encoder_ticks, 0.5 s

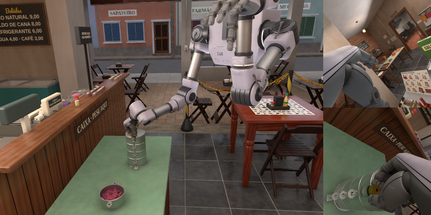R joints 12 4 71 -36 -93 75, 417 -412 1024, -31 -5 -95, 16 -99 0, 18, tips 15 30 124, 22 63 125, 5 63 125, -12 43 56, -28 40 51. L joints 52 3 126 0 -106 0, 565 291 1588, 57 5 -82, -82 -2 -57, 96, tips 15 12 123, 26 -105 124, 5 -106 125, -16 -106 122, -40 -102 103. Torso joints 748. Base. Camera 1082 676 1601, -60 -74 -31, -77 64 -3
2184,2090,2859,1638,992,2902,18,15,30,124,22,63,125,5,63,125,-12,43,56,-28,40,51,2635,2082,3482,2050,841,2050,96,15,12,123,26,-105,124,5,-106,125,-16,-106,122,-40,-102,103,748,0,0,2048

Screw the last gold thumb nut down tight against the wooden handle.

2010,2117,3070,1702,1289,2480,23,14,27,124,22,65,125,5,65,125,-12,42,57,-28,39,52,2635,2081,3482,2049,840,2050,96,15,12,123,26,-105,124,5,-106,125,-16,-106,122,-40,-102,103,748,0,0,2048
